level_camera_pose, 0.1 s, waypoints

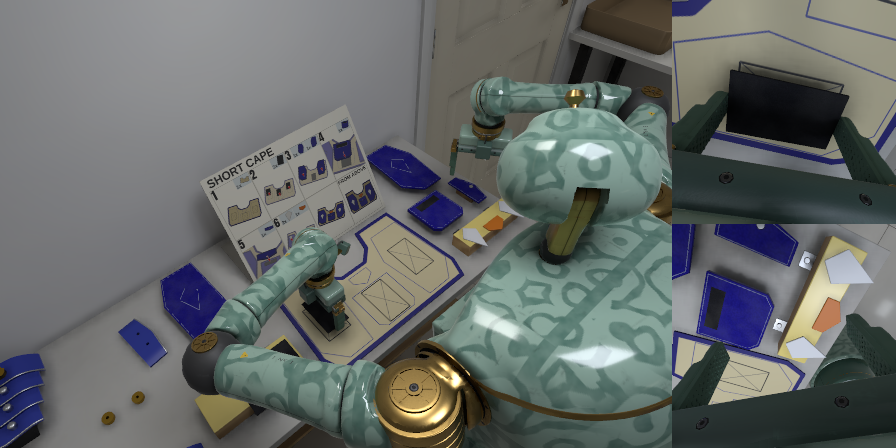R 284 778 852, 0 100 0, 96 0 -28, 110. L -96 903 568, 0 100 0, 63 0 -78, 99. Base. Camera 1746, -6 74 67, 100 8 0
R571695463500600500596500472110 L476726392500600500563500422099 B500500500

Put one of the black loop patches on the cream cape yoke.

L476727392500600501563501423093
